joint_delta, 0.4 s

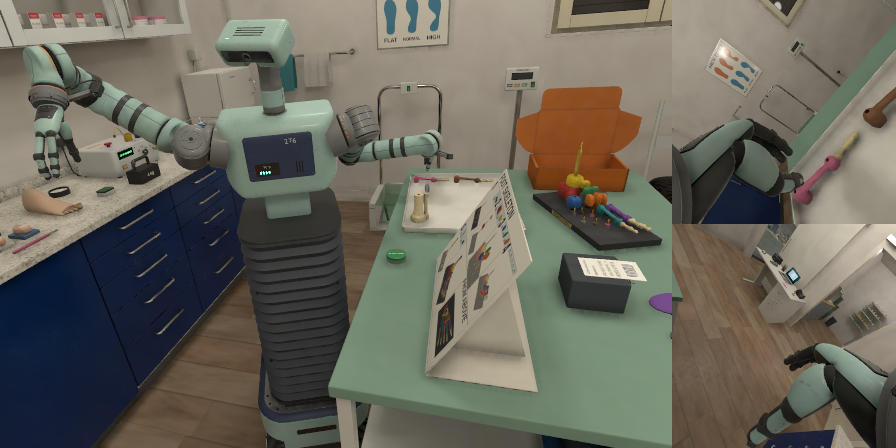R joints 48 129 -20 111 141 -77 42, 390 -402 396, 0 0 -100, 100 0 0, 81, tips 13 -10 103, 18 89 104, 3 90 105. L joints -56 1 71 123 51 -135 132, -276 545 82, -37 1 -93, 88 -30 -36, 24, tips 12 -21 104, 18 -58 106, 4 -58 105. Torso joints 247. Base. Camera 1216 57 600, -90 7 -44, 11 99 -8

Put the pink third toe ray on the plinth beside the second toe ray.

Rt500500500 L492496457459438583483501t500500500i500500500m500500500 B500500500
